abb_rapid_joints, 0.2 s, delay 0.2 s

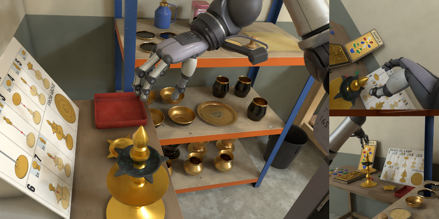R joints 146 33 53 117 -103 -37 68, 504 22 334, 30 12 -95, 84 44 32, 60, tips 13 3 105, 20 74 105, 5 77 105, -9 34 56. Torso joints 768. Base. Camera 549 392 578, -12 -79 -60, -99 7 10
MoveAbsJ [146.3,33.1,53.0,116.8,-103.4,-36.8,68.5], vmax, fine, tool0;
g_MoveTo 60.0;
Set_thumb [12.8,2.9,104.5];
Set_index [19.6,74.0,105.4];
Set_middle [5.4,76.9,105.3];
Set_ring [-8.6,33.5,55.8];
Set_torso [767.6];
Set_base [0.0,0.0,0.0];

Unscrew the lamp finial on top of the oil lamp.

MoveAbsJ [140.9,20.9,54.3,101.1,-84.2,-47.0,64.2], vmax, fine, tool0;
g_MoveTo 55.8;
Set_thumb [12.8,5.2,104.4];
Set_index [19.6,73.4,105.4];
Set_middle [5.4,73.5,105.3];
Set_ring [-8.6,33.6,55.3];
Set_base [0.1,-0.1,0.0];
